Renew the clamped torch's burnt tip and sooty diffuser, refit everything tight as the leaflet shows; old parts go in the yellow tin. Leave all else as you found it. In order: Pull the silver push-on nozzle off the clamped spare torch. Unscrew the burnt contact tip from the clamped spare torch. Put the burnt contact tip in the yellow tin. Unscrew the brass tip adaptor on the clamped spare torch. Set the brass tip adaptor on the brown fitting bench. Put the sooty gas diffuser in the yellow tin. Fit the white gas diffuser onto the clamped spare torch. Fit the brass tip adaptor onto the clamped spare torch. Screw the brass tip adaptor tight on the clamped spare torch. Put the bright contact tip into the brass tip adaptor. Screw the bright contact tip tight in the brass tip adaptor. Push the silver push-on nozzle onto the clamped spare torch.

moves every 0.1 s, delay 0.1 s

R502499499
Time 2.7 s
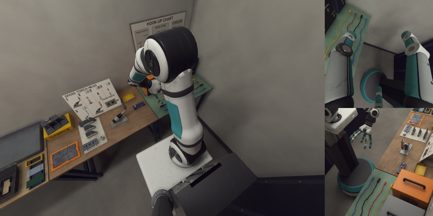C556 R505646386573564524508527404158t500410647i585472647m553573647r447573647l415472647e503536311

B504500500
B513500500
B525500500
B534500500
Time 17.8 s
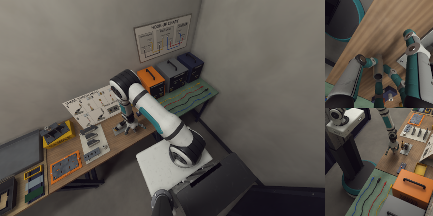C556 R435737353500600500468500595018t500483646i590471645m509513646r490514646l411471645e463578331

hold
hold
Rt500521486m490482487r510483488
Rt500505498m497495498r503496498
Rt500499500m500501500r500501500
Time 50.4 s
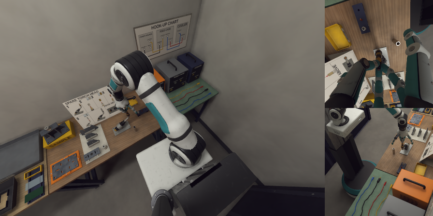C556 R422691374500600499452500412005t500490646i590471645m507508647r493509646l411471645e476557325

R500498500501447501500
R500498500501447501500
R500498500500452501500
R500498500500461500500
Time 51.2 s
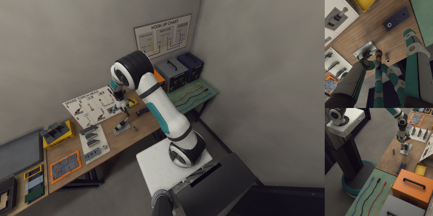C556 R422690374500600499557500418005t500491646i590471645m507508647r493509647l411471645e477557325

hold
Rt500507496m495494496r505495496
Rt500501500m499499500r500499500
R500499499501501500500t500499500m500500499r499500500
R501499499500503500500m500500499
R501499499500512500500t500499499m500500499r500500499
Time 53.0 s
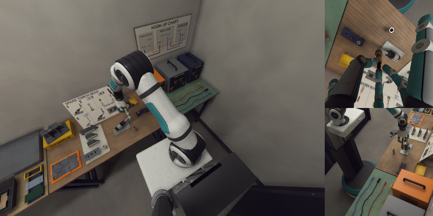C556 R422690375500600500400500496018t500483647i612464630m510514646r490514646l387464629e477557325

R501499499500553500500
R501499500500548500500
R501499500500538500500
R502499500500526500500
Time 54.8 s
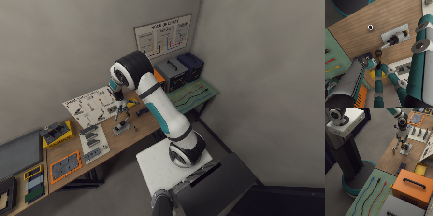C556 R422690375500600500428500569007t500486647i612464630m507509647r494508648l387464629e477557325

Rt500511494i494502505m493490494r505493493l506502505
R502499499500499500500l506502505
R502498499500490500500i494502505l506502505
R502498500500478501500t500509495i494502505l506502505
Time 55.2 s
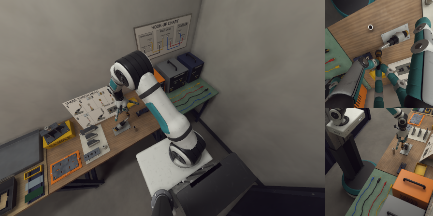C556 R422691374500600500427500569005t500488646i608465634m506507647r494508646l392465633e477557325

R502498500500464501500t500510494i494502505m494490493r507492494l506502504
R502498500500452500500t500512493i494502504m493489492r508491493l506502504
R502498500500447500500t500513492i495501503m493488492l506502504
R502498500501446500500l507502504
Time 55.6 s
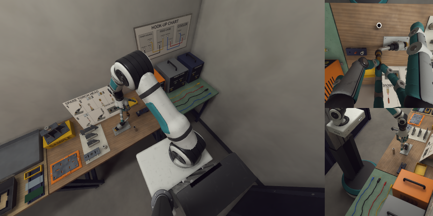C556 R422691374500600500403500525004t500488646i601467639m505508647r494507646l400467639e477557325

R502498500501446500500i495501503m493487492l507502504
R502498500500446500500i495502503r508490493l507502504
R502498501500447500500
R502498501501447501500
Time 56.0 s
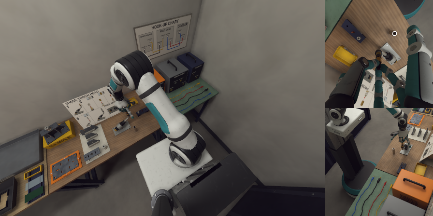C556 R422690374500600500415500448004t500489646i596469642m505508647r494507646l407470643e477557325

R502498501501446501500t500512493i498501501r509490492l502501501
R501498501500446500500
R501498501500446500500
R501498501501447500500i498500501m493487491
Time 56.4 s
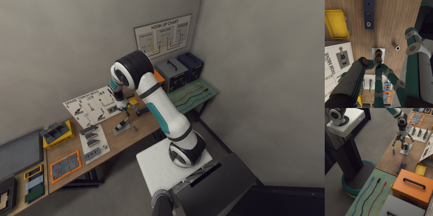C556 R422690374500600499488499401004t500489646i593470644m505508647r494507646l410471645e477557325

R501498501501456501500
R501497501501467501500
R501496501500482500500
R500495501500494500500
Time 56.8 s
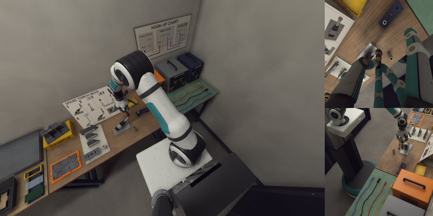C556 R422690374500600500542500409004t500489646i591470645m505507647r494507646l411471645e477556325

Rt500511494m494489493r508493494
Rt500508495m496490494r507494495
hold
Rt500509495
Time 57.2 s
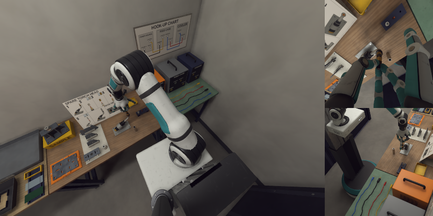C556 R422689374500600500547500412004t500488646i591470645m505507647r494507646l411471645e477556325

R502497500m495491495
R502487502503501503500
R501475506505504506500
R499473521509508510500
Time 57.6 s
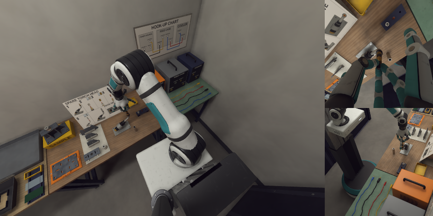C556 R422687375499600501546502411004t500487646i591470645m506507647r495507646l411471645e478554324

R497480539512512514500
R495494551512516515500t500510494m494490493r506494495
R493506557511519515500
R493517557507520513500t500512493m494489492r506493494
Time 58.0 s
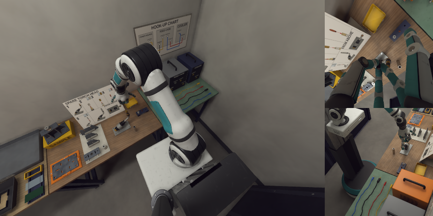C556 R420679390482597518529523407004t500487646i591470645m506507647r495507646l411471645e483551324

R493524554503521510500t500513493m493488492r507492494
R493531551499522508500t500514492
R494536547497523508500m493488492
R495542542496523507500t500513492r508492493
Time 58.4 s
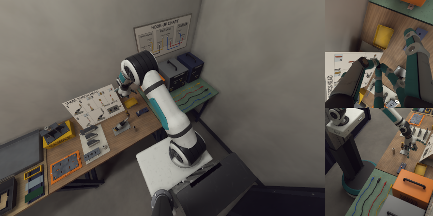C556 R416689414476592529495529404004t500488646i591470645m506507647r494507646l411471645e480564336

R496546538496522506500
R496549531494520503500
R497551525491518501500
R498548517491516499500
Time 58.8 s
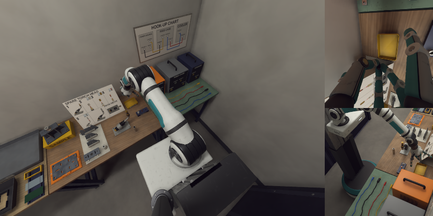C556 R413709431478593529463520409004t500488646i591470645m506507647r495507646l411471645e475587348

R499543511492513499500
R499538507493510499500
R500532504494508498500t500509495m494490494r505495496l501500500
R501525501495505498500
